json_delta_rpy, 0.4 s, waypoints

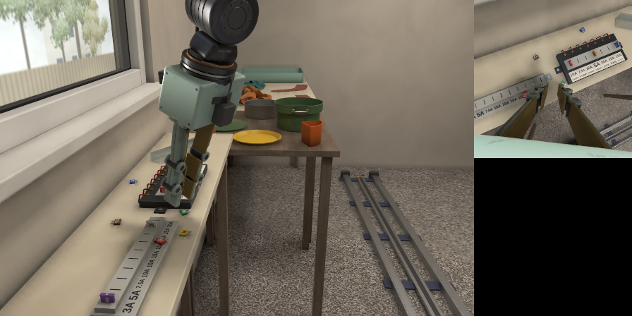R 892 11 74, 27 -18 -95, -52 -86 1, 28. Camera 734 696 376, 7 -94 -33, -100 -7 -1

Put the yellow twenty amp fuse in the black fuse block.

{"arm": {"position": {"x": -14.4, "y": 34.5, "z": -15.7}, "rotation": {"roll": 9.0, "pitch": 13.0, "yaw": 24.3}}}
